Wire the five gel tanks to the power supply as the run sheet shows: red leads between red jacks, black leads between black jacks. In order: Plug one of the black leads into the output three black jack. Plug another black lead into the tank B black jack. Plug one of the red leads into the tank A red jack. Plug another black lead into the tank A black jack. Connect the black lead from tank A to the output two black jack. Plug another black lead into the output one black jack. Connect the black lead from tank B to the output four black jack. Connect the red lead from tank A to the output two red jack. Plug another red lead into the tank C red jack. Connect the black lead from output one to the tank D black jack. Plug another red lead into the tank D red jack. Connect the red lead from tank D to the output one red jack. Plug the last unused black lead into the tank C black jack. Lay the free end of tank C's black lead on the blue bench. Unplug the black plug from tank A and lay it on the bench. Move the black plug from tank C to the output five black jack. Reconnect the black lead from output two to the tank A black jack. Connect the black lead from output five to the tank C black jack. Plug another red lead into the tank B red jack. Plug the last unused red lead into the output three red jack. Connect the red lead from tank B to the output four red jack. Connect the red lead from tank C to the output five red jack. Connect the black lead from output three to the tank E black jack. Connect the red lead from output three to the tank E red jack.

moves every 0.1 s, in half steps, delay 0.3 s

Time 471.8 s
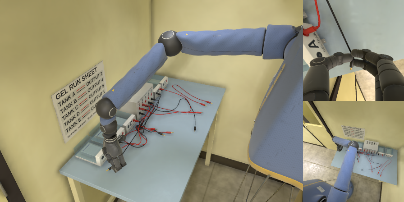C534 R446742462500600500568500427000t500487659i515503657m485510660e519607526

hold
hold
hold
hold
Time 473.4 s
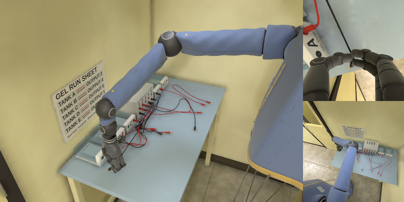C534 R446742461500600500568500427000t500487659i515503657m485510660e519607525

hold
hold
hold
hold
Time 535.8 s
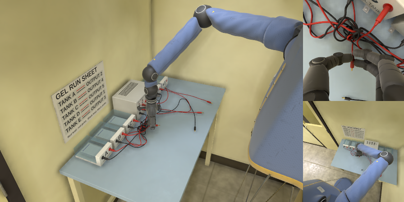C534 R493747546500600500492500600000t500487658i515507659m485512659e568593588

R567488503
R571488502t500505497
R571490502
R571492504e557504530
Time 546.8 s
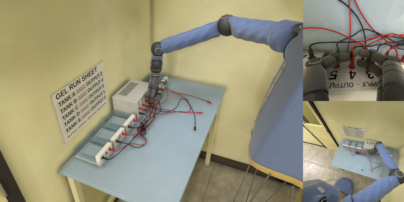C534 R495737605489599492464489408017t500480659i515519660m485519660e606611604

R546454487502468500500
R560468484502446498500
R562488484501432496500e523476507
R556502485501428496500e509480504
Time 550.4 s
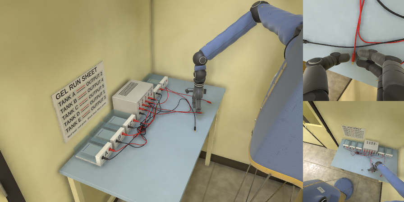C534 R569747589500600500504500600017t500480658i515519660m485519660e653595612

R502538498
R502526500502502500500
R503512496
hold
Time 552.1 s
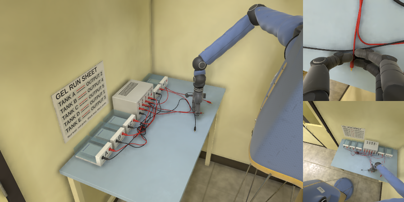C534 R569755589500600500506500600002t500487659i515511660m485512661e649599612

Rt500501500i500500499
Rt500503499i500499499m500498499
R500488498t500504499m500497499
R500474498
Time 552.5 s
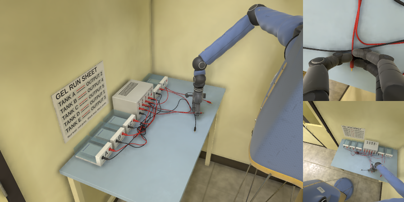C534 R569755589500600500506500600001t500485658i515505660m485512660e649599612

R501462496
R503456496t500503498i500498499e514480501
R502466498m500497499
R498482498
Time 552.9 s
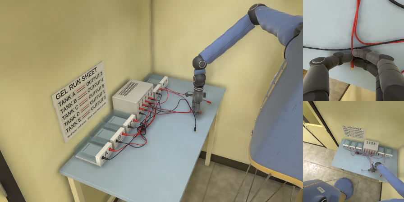C534 R569753589500600500506500600000t500487659i515506660m485512659e651598612

Rt500504498
Ri500498499
hold
Ri500497499m500496499
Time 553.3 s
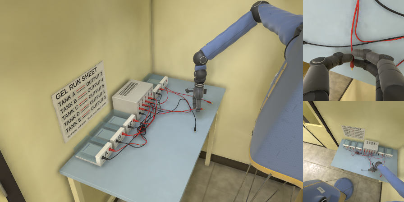C534 R569746589500600500506500600000t500487659i515505660m485511660e653595612

R496478499
R485456503t500505497
R474440507500518500500i500497498m500495498
R468436508500546498500t500506497
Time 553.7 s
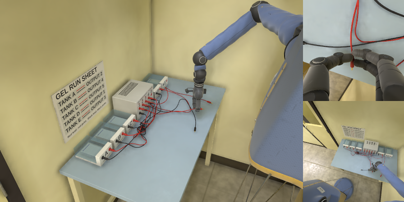C534 R569746589500600500506500600000t500487659i515505660m485512660e653595612

R461442510503564496500i500497498
R461456512503572496500t500506496
R459466512501574496500i500496498e463490501
R461474510501574496500t500506496
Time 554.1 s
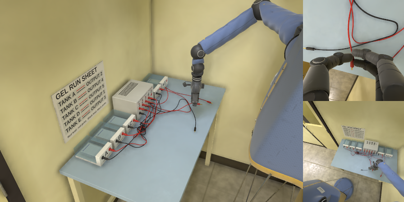C534 R564735591500600500523500597000t500487659i515505660m485511660e653591612

R461480510501576496500
R463488511501574496500e464506499
R461488512500574498500e465504501
R461488512500574498500e467506499
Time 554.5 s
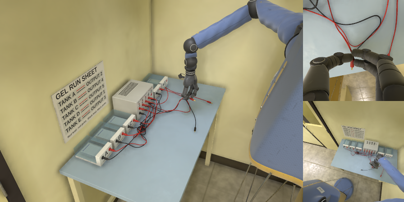C534 R554727594503600500572498570000t500487659i515504659m485511660e645589613

R465490511501574496500
R465492509499576496500
R465492511498576498500
R465492511500574500500
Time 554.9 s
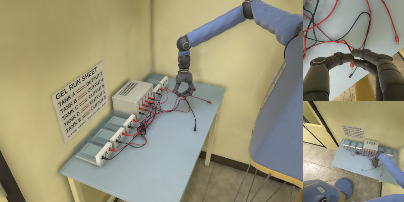C534 R546725598504600498598496519000t500487659i515504659m485511660e638590612

R465492511500574500500e482514498
R465492511498574500500e480510498
R463492511498576500500
R463492511498576500500
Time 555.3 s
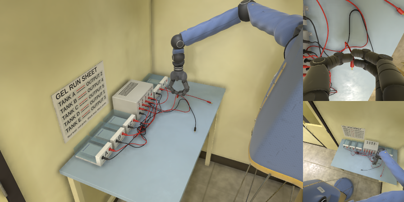C534 R538724601504600494592494461000t500487659i515504659m485511660e633593612

R463492511498574502500
R461492512498574502500
R459494512498574502500
R454498513498574502500e480516496
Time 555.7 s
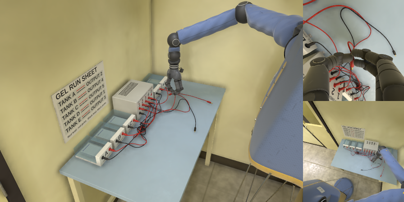C534 R529723604500600491555492417000t500487659i515504659m485511660e630595611

R452506515500574502500
R450518514499574504500
R456536514499558504500
R463550511500532502500
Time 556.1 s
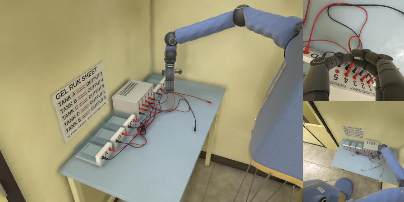C534 R520723607494599490501490401000t500487659i515504659m485511660e627599611

R472548508502512500500
R478534506
R487514503502500502500
hold
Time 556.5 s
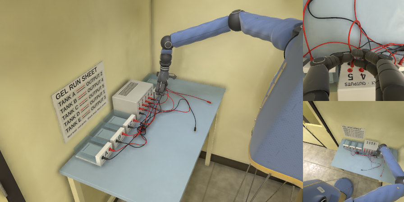C534 R509731611489599492460489409000t500487659i515504659m485511660e620606609

hold
hold
R500498498
hold
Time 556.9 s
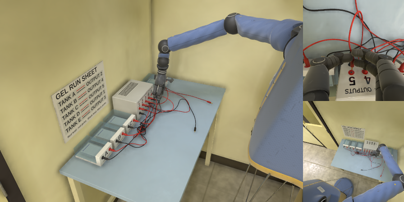C534 R506736612489599493458489410000t500487659i515504659m485511660e617609608

hold
R501496496
hold
hold
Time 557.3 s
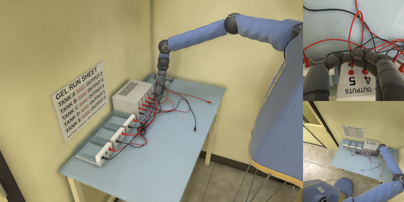C534 R506736612489599493459489410000t500487659i515504659m485511660e617609608

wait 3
R500494498
R498494502502500502500
R495494503
R495496503502500502500
R491496502
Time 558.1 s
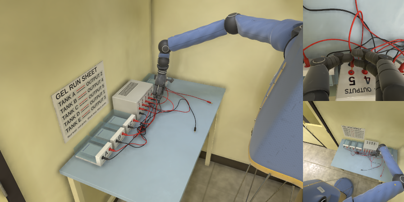C534 R506736612489599493459489410000t500487659i515504659m485511660e617609608

R492496500
R492496500
R493496503
R493496503
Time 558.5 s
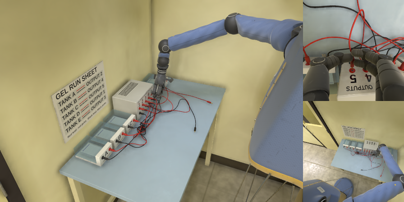C534 R505736614487599494459489410000t500487659i515504659m485511660e617609608

R491496502
R489496502
R487496502
R489496502
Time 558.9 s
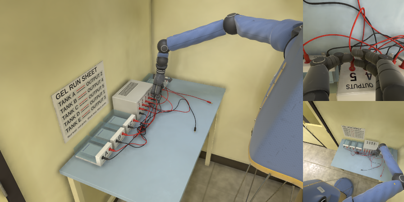C534 R503736614487599494459489409000t500487659i515504659m485512660e615610607

R487494503
R485494503
R483494505
R483496505
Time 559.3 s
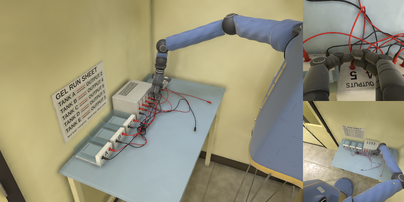C534 R502736615487599494459489410000t500487659i515503659m485512660e613610607

R489494502
R494492501
R498494498
R501494496
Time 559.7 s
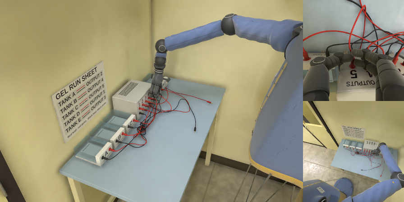C534 R500736616488599494459489410000t500487659i515503659m485512660e611610606

R501494496
hold
hold
Ri500498499
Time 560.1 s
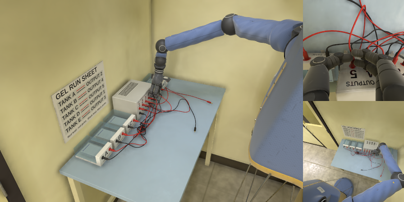C534 R500736616487599494459489410000t500487659i515503659m485512660e612610606

Rt500502498i500503500m500498499
Rt500496499i500511500m500504499
Rt500492501i500514501m500507500
Rt500492501i500512501m500507500
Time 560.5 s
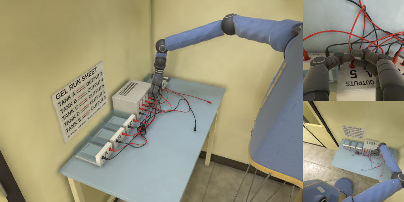C534 R500736615487599494459489410000t500487659i515503659m485512660e613610606

Rt500494500
Rt500498499
Rt500500499
R503490496t500501500
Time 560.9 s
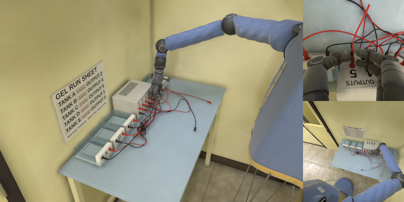C534 R500735615487599494459489410013t500481659i515516660m485517660e613610607

R507468493
R518452481500496500500
R541456457500484500500
R562474435500468498500
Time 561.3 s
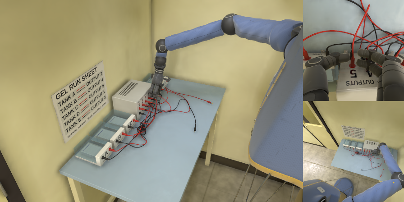C534 R500735615487599494459489410017t500479658i515519660m485519660e613610607

R573496421503446496500e535488509
R577512416503430495500e527490506
R572518419503424495500e518494504
R566518426503424495500e512494502
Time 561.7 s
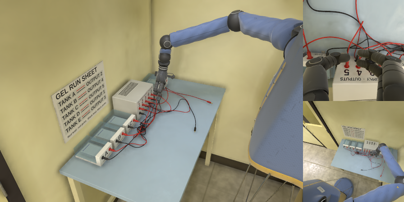C534 R509727607488599493471490405017t500480659i515519660m485519660e622606609

R564516429505422495500e510496502
R563514431505422497500e508496502
R564514429505424497500
R566514428504424499500
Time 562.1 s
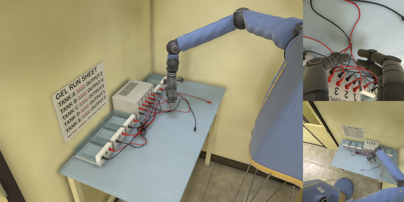C534 R525731590495600492525494403017t500480659i515519660m485519660e628603610

R569516424504424501500
R572518419504426501500e516504501
R574520419504436501500e518506502
R573518421504450501500e518514500
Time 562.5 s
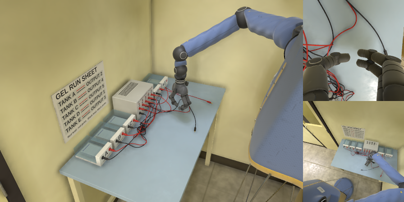C534 R539735575500600496575497434017t500480659i515519660m485519660e631602611

R565518430502472500500e518518500
R550520447500490500500e515518499
R524528472e506518499
R506530491
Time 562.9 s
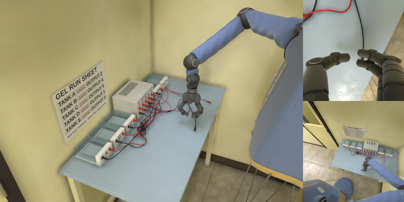C534 R555739558500600500598500478017t500480659i515519660m485519660e635604611

R501518496
hold
hold
hold
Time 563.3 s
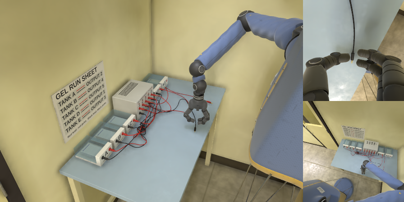C534 R562746551500600500599500483017t500480659i515519660m485519660e635608611

hold
hold
hold
hold
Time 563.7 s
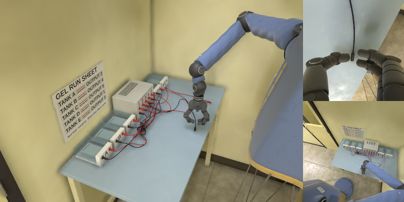C534 R562746551500600500598500483017t500480659i515519660m485519660e635608611

hold
R498498498
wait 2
R502518498
R502538498500502500500
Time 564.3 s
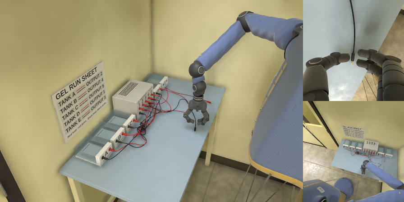C534 R561746551500600500598500483017t500480659i515519660m485519660e635608611

R500538498
R498528498
R500514498
hold
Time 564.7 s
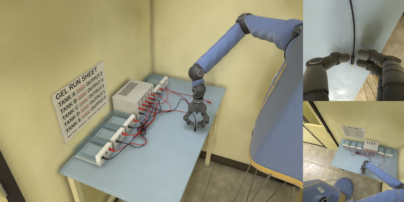C534 R562752551501600500598499482017t500480659i515519660m485519660e634611610

hold
hold
R500498498
hold
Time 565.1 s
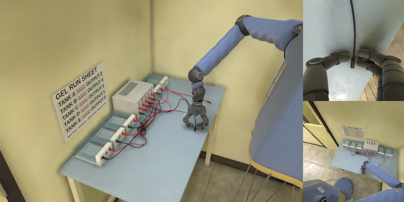C534 R562755551500600500598500482017t500480659i515519660m485519660e634613610

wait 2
Rt500505500i500495500m500495500
hold
Ri500495500m500495500
Rt500503500i500495500m500495500
Rt500503500i500495500m500495500
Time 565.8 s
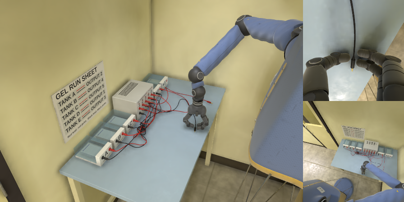C534 R562755551500600500598500482015t500481659i515518660m485518660e634613610

Rt500504500i500495500m500495500
Rt500499500i500499500m500499500
Rt500501499i500499499m500499499
Rt500503498i500497498m500496498
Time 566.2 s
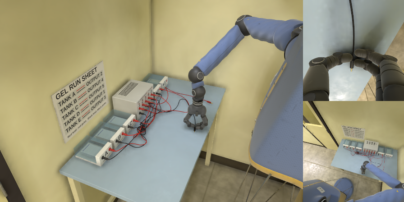C534 R562755551500600500598500482004t500486659i515512660m485512660e634613610

Rt500504498
R501490496i500498499
R501476496
R500462498t500504498i500498499m500496498
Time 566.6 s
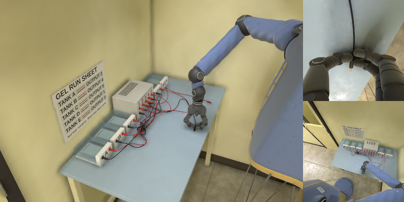C534 R562755551500600500598500482001t500486658i515509660m485511660e634613610

R500456498
R501464496t500505497m500495498e505478503
Ri500497499
Rt500505497
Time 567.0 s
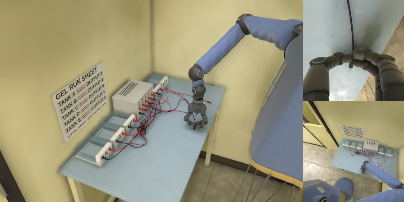C534 R561751551500600500598500482000t500487658i515508659m485510660e635611610

R500498498
hold
Rt500506497m500494498
R500492498t500504498i500499499m500496498
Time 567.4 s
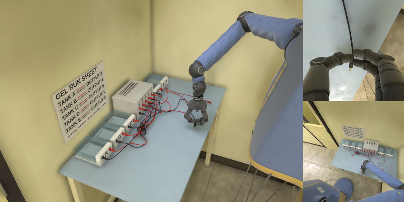C534 R561747551500600500598500482000t500487658i515507659m485510660e635608611

R499472504t500503499i500501500m500497499
R498450512i500499500
R493426523500502500500i500499500
R490410537500504500500t500503498m500496498
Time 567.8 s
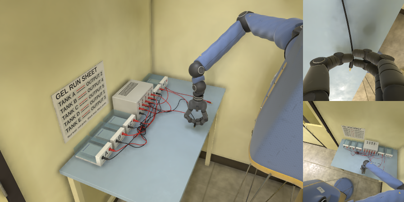C534 R561746551500600500598500482000t500487659i515506659m485510660e635608611

R484408556500516500500t500504498i500498499e540452504
R480416576500528498500t500504497m500495498e536454503
R472430594500536498500t500505497e536462503
R472448605500542498500i500497498m500494497
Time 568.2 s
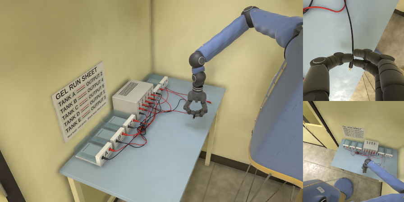C534 R560731557499600500598501480000t500487659i515507660m485510661e642600612

R470454608500546500500t500506496
R470458608500550500500
R471460610500552500500
R471462610502554500500e500486502
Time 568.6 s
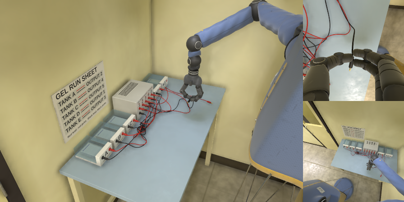C534 R555716577500600499589500455000t500487659i515507660m485510661e649592613

R471472610502556500500e489490502
R469478612502558500500e481498502
R470488614502556500500e473502503
R470494616504556501500e463506501
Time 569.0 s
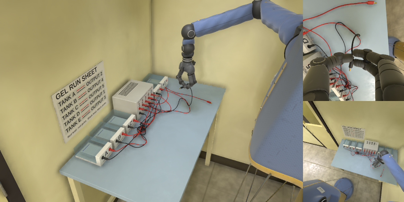C534 R548708603499600498565499424000t500488659i515507659m485510660e652589612

R470498614504554501500e455508501
R471502612504552501500e445510499
R472518609504548501500
R474542597504544501500
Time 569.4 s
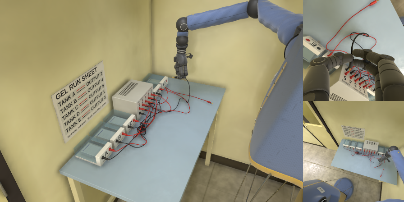C534 R541705629498600498526499403000t500488659i515507659m485510660e646589613

R482578568504540501500
R490602541504532501500
R496608522504520501500
R496602511504510501500
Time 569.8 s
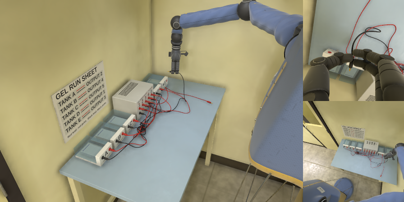C534 R535711654498600499488499401000t500488659i515507659m485510660e632592612

R493586507
R491568506e457540483
R487548505
R485530503
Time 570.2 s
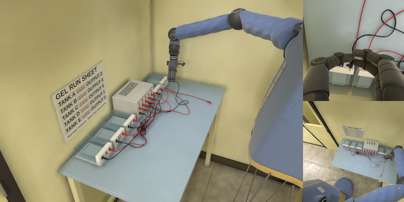C534 R533734661498600499470499404000t500488659i515507659m485510660e622605609

R492514498
Rt500505497
Rt500503498i500499499m500496498
R503496496502500502500i500499500
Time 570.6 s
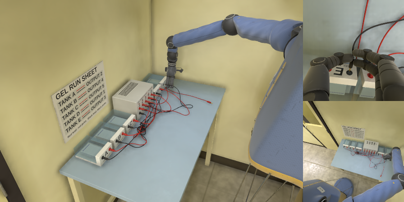C534 R530746664498600500471500404000t500488659i515507659m485510660e614611607

hold
hold
Ri500499499
hold
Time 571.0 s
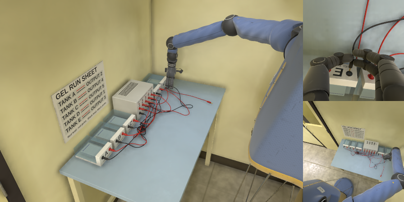C534 R530746664497600501471500404000t500487659i515507659m485510660e615612607

hold
hold
R503494496
hold
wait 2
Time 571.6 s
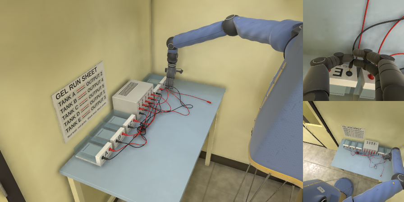C534 R530746664497600501471500404000t500487659i515507660m485510660e615612607

R500494498500500498500
R498490500499498496500
R496488501499496496500
R494490501
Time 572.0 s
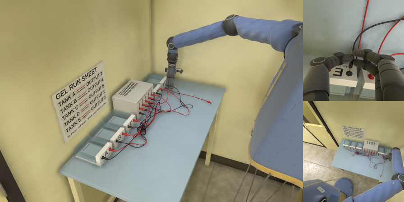C534 R530746664497600501471500404000t500487659i515507660m485510660e616612607

R494494501
R494496501
R492496500
R490496500500498500500
